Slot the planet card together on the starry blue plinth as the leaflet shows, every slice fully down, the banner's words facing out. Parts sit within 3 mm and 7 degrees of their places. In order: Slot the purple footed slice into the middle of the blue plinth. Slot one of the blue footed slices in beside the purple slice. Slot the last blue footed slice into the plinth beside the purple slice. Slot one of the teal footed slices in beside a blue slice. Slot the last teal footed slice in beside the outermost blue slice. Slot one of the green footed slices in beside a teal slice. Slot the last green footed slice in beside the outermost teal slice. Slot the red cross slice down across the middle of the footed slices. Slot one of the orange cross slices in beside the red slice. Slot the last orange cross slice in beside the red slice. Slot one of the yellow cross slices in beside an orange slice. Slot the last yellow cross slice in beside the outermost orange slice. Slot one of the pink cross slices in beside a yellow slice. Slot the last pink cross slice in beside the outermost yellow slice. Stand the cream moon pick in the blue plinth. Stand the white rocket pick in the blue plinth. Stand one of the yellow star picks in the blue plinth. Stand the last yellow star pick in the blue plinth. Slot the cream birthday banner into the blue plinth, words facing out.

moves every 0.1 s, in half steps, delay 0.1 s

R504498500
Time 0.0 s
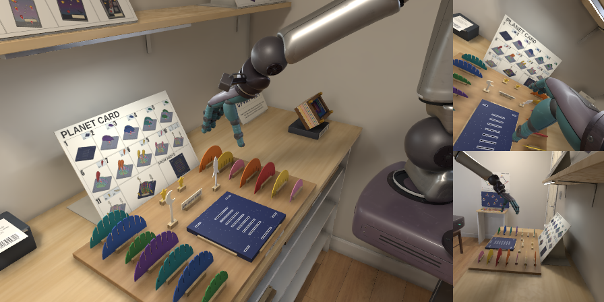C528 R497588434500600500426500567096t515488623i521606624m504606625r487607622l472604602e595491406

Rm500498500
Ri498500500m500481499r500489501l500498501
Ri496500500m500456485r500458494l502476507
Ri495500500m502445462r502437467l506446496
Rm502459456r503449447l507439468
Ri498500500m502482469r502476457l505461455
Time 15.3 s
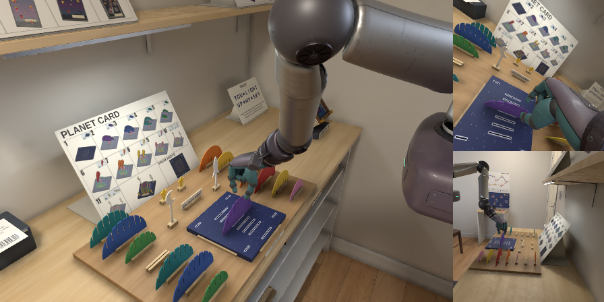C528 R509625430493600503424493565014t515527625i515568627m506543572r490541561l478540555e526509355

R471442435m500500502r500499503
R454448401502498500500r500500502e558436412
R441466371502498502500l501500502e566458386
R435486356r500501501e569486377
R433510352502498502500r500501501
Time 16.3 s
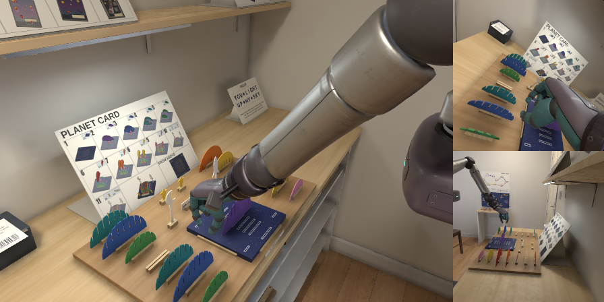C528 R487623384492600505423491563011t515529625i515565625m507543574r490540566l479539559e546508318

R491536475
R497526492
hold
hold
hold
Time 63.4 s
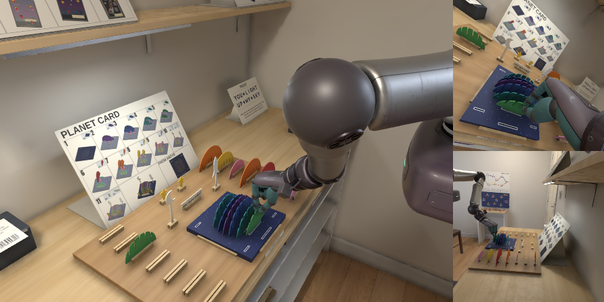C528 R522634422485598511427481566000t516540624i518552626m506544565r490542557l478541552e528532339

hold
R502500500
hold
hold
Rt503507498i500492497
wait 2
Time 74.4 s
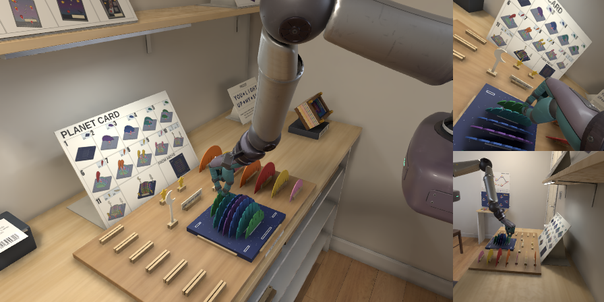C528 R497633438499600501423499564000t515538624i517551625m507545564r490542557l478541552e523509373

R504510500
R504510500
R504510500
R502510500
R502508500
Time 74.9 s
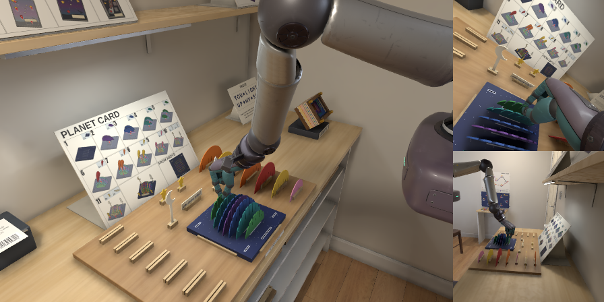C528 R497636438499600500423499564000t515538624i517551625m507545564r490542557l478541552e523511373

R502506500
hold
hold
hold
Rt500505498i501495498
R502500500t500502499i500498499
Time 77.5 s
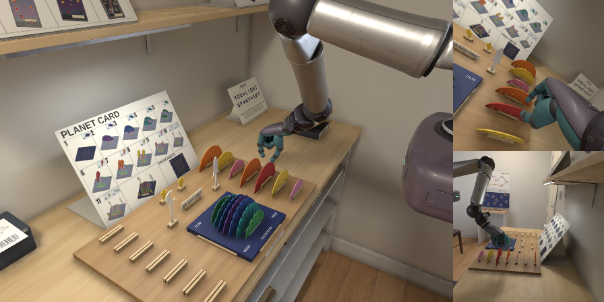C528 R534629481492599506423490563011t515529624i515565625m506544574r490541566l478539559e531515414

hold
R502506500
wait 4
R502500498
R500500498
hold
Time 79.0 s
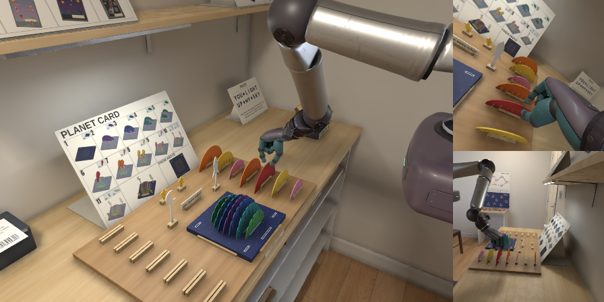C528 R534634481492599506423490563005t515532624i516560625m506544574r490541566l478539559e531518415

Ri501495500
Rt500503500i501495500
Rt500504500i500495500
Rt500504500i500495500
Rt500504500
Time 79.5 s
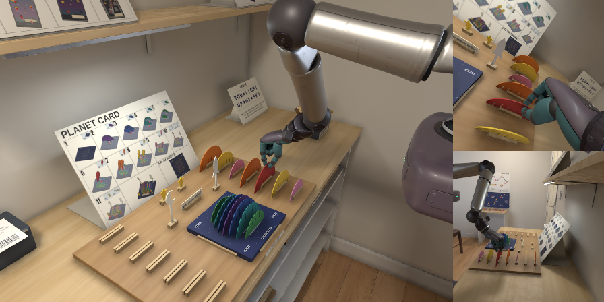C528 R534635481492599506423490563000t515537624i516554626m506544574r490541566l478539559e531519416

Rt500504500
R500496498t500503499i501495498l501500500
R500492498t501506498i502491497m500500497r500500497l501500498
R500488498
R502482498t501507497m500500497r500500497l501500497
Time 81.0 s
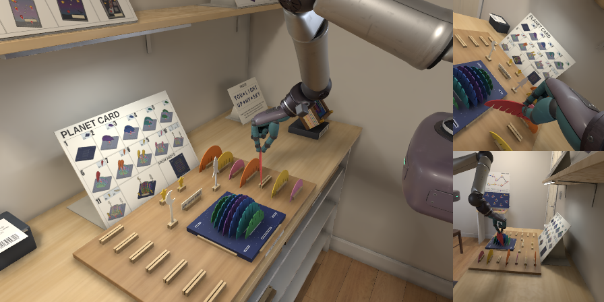C528 R523609461490599501401490509000t515539624i517551626m506544565r490542558l478541552e531500404

R454452407498418500500
R454462407498418500500e493488457
R452478406498416500500
R452494406498418500500
R455512411498422500500
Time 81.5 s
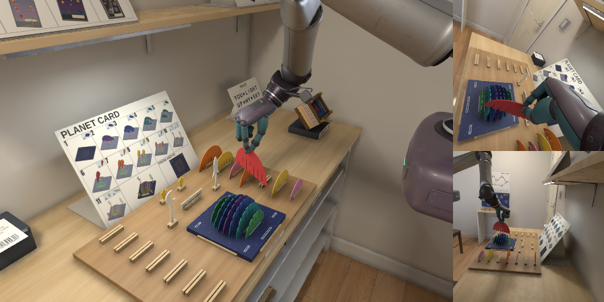C528 R513602443491600496410490457000t515539624i517551626m506544565r490542558l478541552e530496396

R462526422498432500500
R472536441498448502500
R484540462500466502500
R494534483
R499526494500494500500
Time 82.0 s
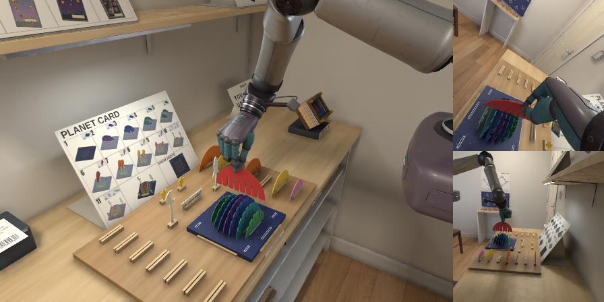C528 R506609429494600492435490424000t515539624i517551626m506544565r490542558l478541552e527502391

R500514500t502508498
R502506500
hold
hold
hold
hold
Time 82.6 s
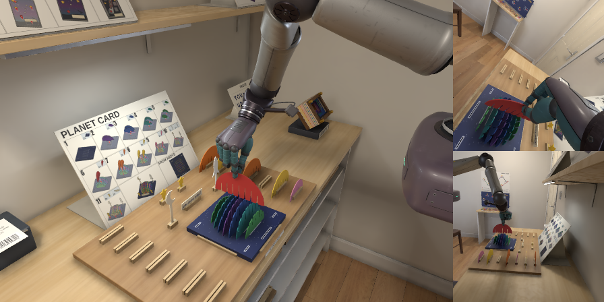C528 R506611428494600492436490424000t516539624i517551626m506544565r490542558l478541552e526504391

R504498500
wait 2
R504500502500502504500
R504504502499506510500
R508512501501506514500
R510520497504504515500
R515530494508500517500e494516499
R517536492512500517500
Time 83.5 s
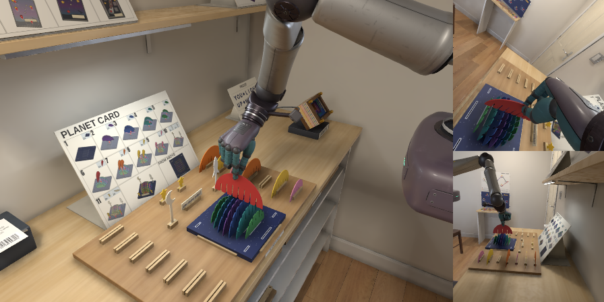C528 R506614428487599493435486425000t516539624i517551626m506544565r490542558l478541552e526505393

R517536492512500517500
R515530494510500515500
R511520495
hold
hold
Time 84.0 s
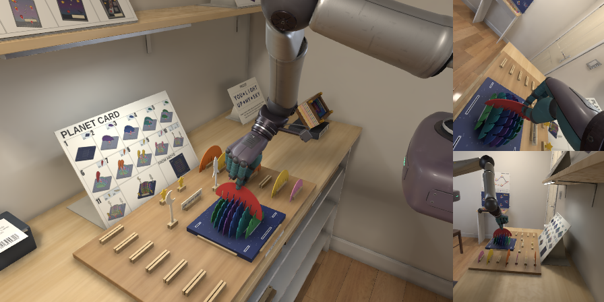C528 R508620427476597500437485424000t516539624i517551626m506544565r490542558l478541552e525508394

hold
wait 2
R502502500502500500500
R502504498
R502506498
R504506498502500502500
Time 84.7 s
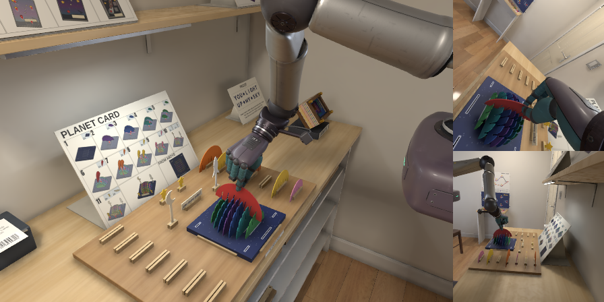C528 R508621427476597501437486424000t516539624i517551626m506544565r490542558l478541552e525509393

hold
R506504499
R506504499500500500500
R506504499
R506504499
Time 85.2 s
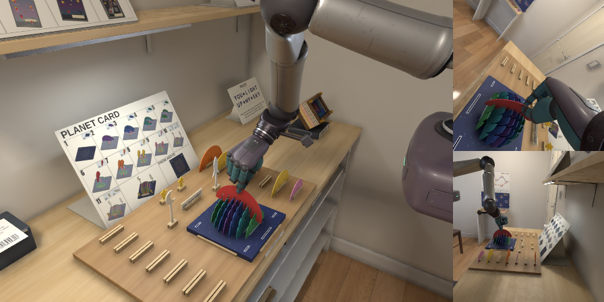C528 R509622427476597502437486424000t516539624i517551626m506544565r490542558l478541552e525509393

R504504498
R504504500
R502504502498500498500
R498504504496500496500
R495506506495500491500
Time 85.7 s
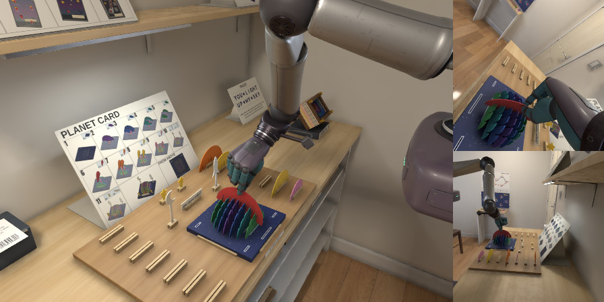C528 R509623427476597502437486424000t516539624i517551626m506544565r490542558l478541552e525510394

R493506505495500489500
R493506505493500489500
R493506505493500489500
R493506507493500489500
R491506509493500489500
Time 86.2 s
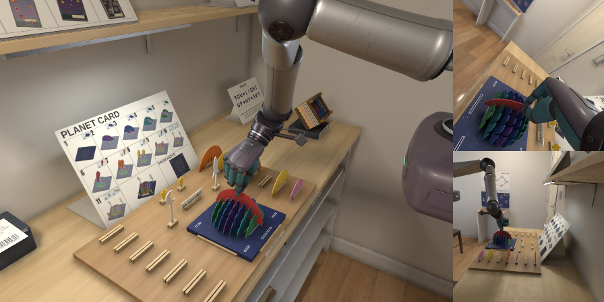C528 R508625427484599497436487424000t516539624i517551626m506544565r490542558l478541552e524513395

R491508509493500489500
R491508507493500489500
R496510504495500491500
R500512502496500496500
R502512500
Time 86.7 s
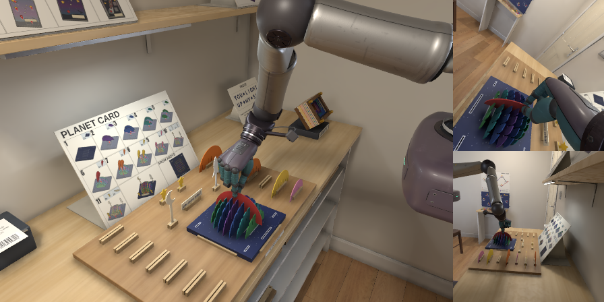C528 R506627429492599492435489425000t516539624i517551626m506544565r490542558l478541552e524516396

R502512500
R502508500
hold
hold
hold
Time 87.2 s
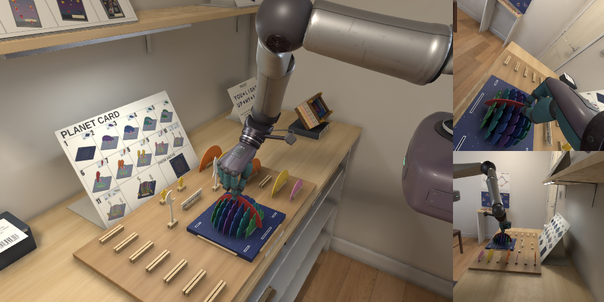C528 R506629429492599492435488425000t516539624i517551626m506544565r490542558l478541552e524517397

R502500500t502506498i500495498
R502502500t501502499i500498499
R502500500t500499500i500501500
R502496500t500497500i500503500
R502486500t500495500i500505500
R504476500t500488500i499514500m500499504r500499503l500500502
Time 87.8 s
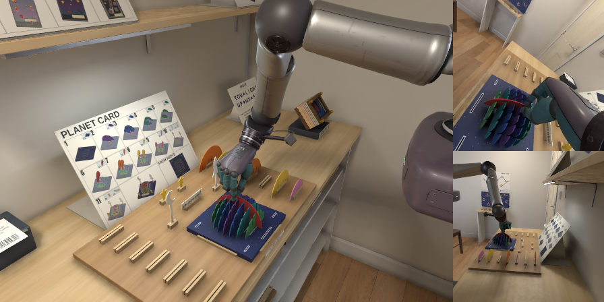C528 R506629429492599492435488425000t516537624i517553626m506544565r490542558l478541552e524517397

R504466500t499492500i498511500m500500503r500499504l500500503
R504456502500502500500t499496500m500498504l500499503
R505446513500508500500m500499504l500499502
R509438527498520500500r500500502l500500502
R518436554498540500500l500500502e515456510
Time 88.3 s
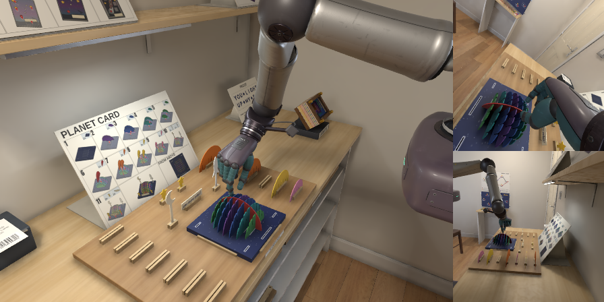C528 R506622429491599492434488426010t515528624i515565625m507542570r490541562l478540556e525512396

R526440579498558500500m500500502r500500502
R530456598500572498500i500499500m500501502r500500502l500500501
R531472608500580498500r500500502l501500501
R533490610500582498500
R533504610500584500500m500501501r500499501
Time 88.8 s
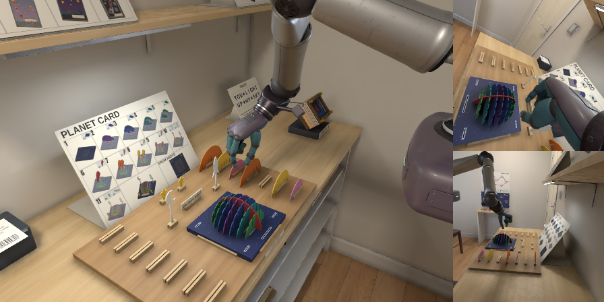C528 R511611448490599496407489464010t515529624i515565626m507543573r490541565l478540558e530502402

R533518610500582500500l500499501
R533528608500584500500e506520535
R533542608500582498500e501530530
R531552608500582498500e499542530
R529562604502578498500e499550532
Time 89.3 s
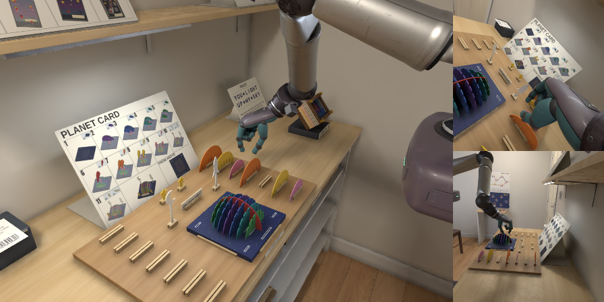C528 R518616471489599501403489524011t515529624i515565626m507544574r490540566l478539559e531506410

R526566593502572500500e497554528
R521562571502554500500
R513554546502536500500
R506540523502518498500
R503528508
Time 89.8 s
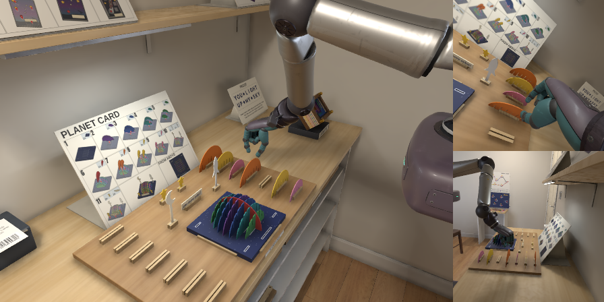C528 R522628487491599505421490560011t515529624i515565626m507544574r490540566l478539559e531514415

R502516500
R500508498500500500500
R500502498
hold
hold
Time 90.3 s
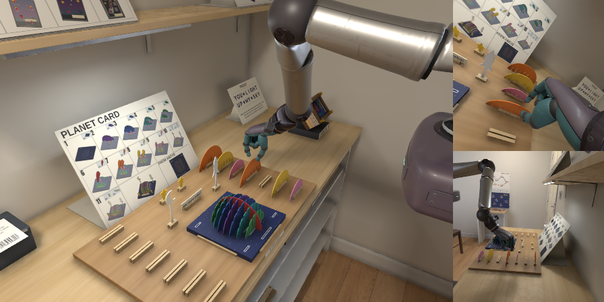C528 R522632488492600506423490563011t515529624i515565626m507544574r490540566l478539559e531517416

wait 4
R502508500t500504500i500495500
R502516500500502500500
R502520500t500504500i500494500
R502514500t500504500i501494500
Ri501494500
R502502500t500504500i501494500
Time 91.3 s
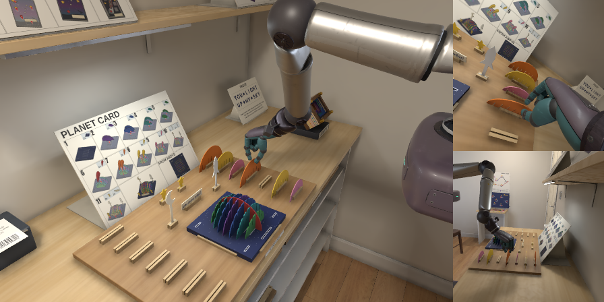C528 R522635488492600506423490564002t515534624i516557626m507544574r490540566l478539559e531520416

Rt500504500i501494499
Rt500504500
Rt500504500
Rt500503499i500497499
R502496498t501506498i501492498m500500497r500501498l501500498
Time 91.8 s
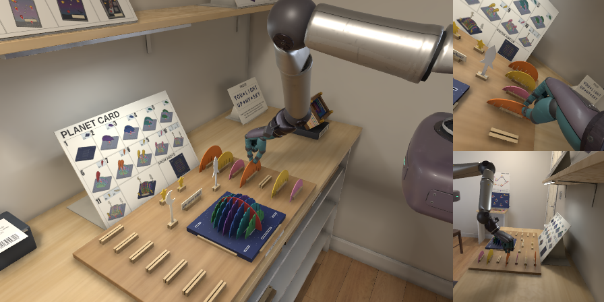C528 R522635488492600506424490564000t515538625i517552626m507544574r490540566l478539559e531520417

R502492498r500500497
R502486498t501506498m500500497l501500497
R502482498m500500497r500500497
R500474498500498502500t500507498m500500497r500500497l500500498
R501466494500494502500m500500497r500500497l500500498e499478490
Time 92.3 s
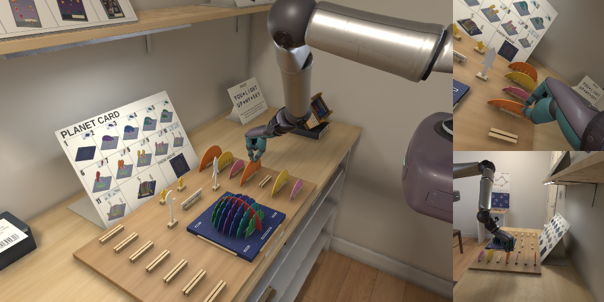C528 R522634488492600506423490564000t515538624i517551625m507544570r490540563l479539556e531519416

R496452479500484500500
R492442461500470500500t501507498m500500497r500501498l500501498
R486426438500450500500
R484418420500436500500
R482416408500424500500m500501498r499501499l500501499e505440468
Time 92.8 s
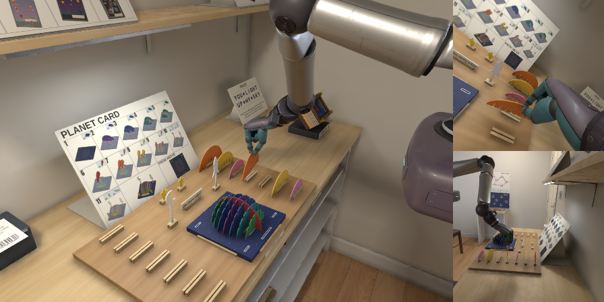C528 R521624483491599505415490551000t515538624i517551625m507544566r491541559l479540553e531511413

R480420401498420500500e504448466
R481432399498418500500e502458466
R479442399498418500500e502466466
R479454399498418500500e499476468
R479464399498418500500e495486467
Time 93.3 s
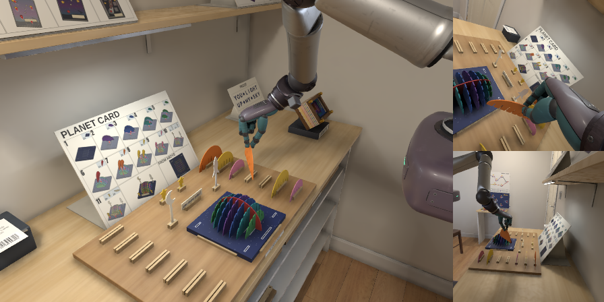C528 R516608463490599500401490497000t515538624i517551625m507545564r490541558l478541552e532499405

R479480399498416500500e489498467
R478494401498418500500
R480512407498422500500
R481526415498430500500
R486538438498448500500
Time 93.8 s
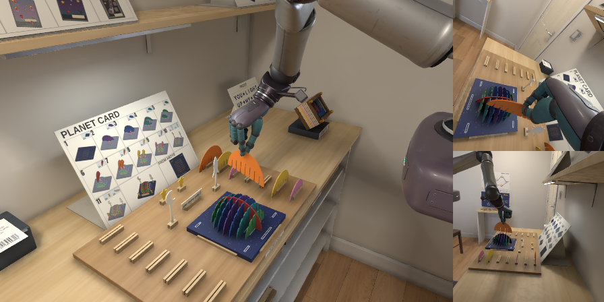C528 R510605440493600494422490438000t515538624i517551625m507545564r490541558l478541552e529499397

R492540459498466500500
R498534480500484502500
R501526492
R502516498
hold
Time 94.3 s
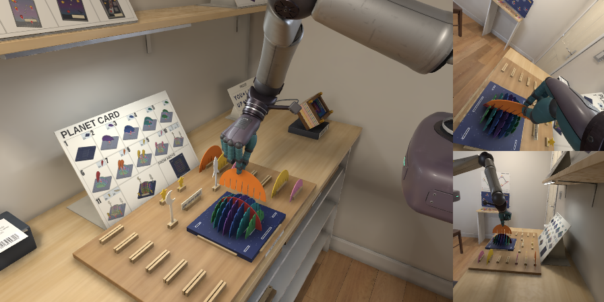C528 R508612432494599492436490423000t515538624i517551625m507545564r490541558l478541552e527504396

hold
R502498500
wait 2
R500500500498502496500
R500502500499504494500
R500514500
R502526500500504498500
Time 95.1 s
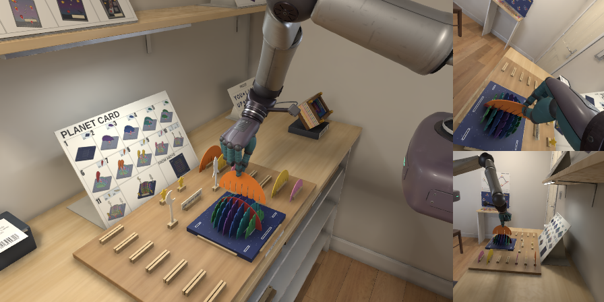C528 R508613432496600491435491424000t515538624i517551625m507545564r490541558l478541552e527505396

R502540500
R502550500
R502556500500500500500e491546511
R502556500e491548511
R504550500
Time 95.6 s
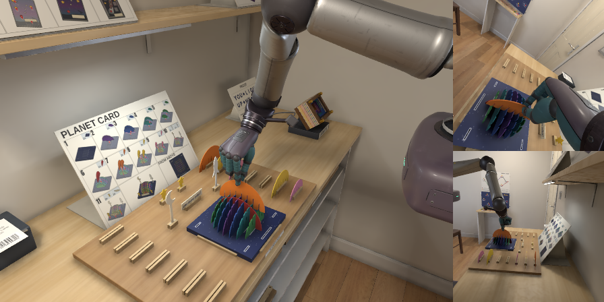C528 R508623432496600491434491425000t515538624i517551625m507545564r490541558l478541552e525513398

R502542500
R504526500
R502512500
hold
hold
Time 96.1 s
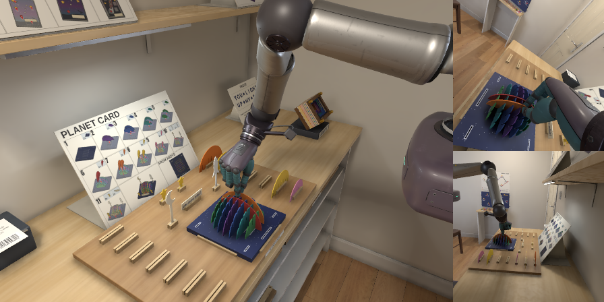C528 R508629432496600492434491425000t515538624i517551625m507545564r490541558l478541552e525517400

hold
Rt501504499i501497499
R502500500t501500500i500499500
Rt500498500i500502500
R502496500t500496500i499504500
R504488500t500490500i498514500m500499503r500500502l500500502
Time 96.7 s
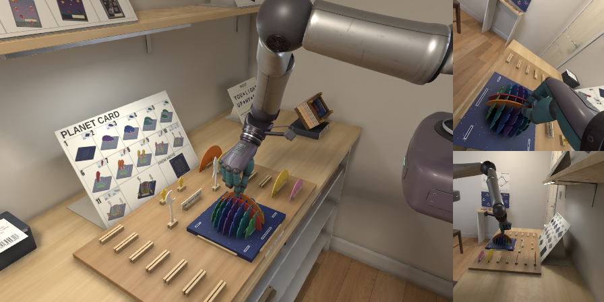C528 R508630432496600492434491425000t515537625i517551626m507545564r490541558l478541552e525517400

R504476502t500488500i498517500m500499505r500500503l500500503
R504466502t500494500i498515500m500500506r500500504l500500503
R502456502t500500499i499508499r500500504l501498503
R499446514500508500500t500503500i500500499m499501503l501498503
R495438532500518500500i500497500r500500502l501499503
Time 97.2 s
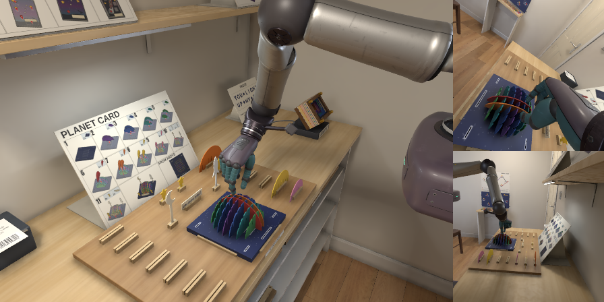C528 R508625433496600492434491425015t515527624i515568626m507544570r490541562l478541556e525514399

R484436571500540500500m500500502r500500502l500500502
R475442604500558500500
R468456629502574500500r500499501l500500501
R465470641502580502500m500499501r500499501
R464488645502584502500e512512541
